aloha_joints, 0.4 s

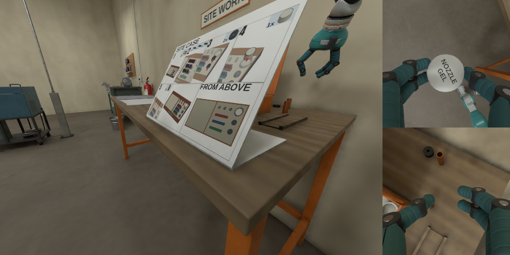R joints 69 139 -71 90 109 -46 131, 355 -762 169, 30 -45 -84, -85 -53 -2, 33, tips 0 -25 145, 12 24 146, -12 24 146. L joints 110 73 -38 114 -84 103 -45, 496 173 242, 33 -16 -93, -41 -91 1, 44, tips 0 31 145, 12 -30 146, -12 -31 146. Torso joints 356. Base. Head -35 18. Camera 168 -53 121, 78 -54 -31, -57 -82 0
[1.927, 1.268, -0.671, 1.998, -1.460, 1.803, -0.781, 0.35, 0.000, 0.031, 0.145, 0.012, -0.030, 0.146, -0.012, -0.031, 0.146, 1.207, 2.421, -1.236, 1.579, 1.901, -0.803, 2.281, 0.26, 0.000, -0.025, 0.145, 0.012, 0.024, 0.146, -0.012, 0.024, 0.146, 0.356, 0.000, 0.000, 0.000, -0.604, 0.316]

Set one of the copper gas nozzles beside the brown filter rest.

[1.927, 1.266, -0.672, 1.997, -1.460, 1.803, -0.781, 0.23, 0.000, 0.016, 0.141, 0.012, -0.017, 0.144, -0.012, -0.016, 0.143, 1.205, 2.392, -1.240, 1.548, 1.899, -0.800, 2.272, 0.26, 0.000, -0.026, 0.145, 0.012, 0.025, 0.146, -0.012, 0.025, 0.146, 0.356, 0.000, 0.000, 0.000, -0.600, 0.316]
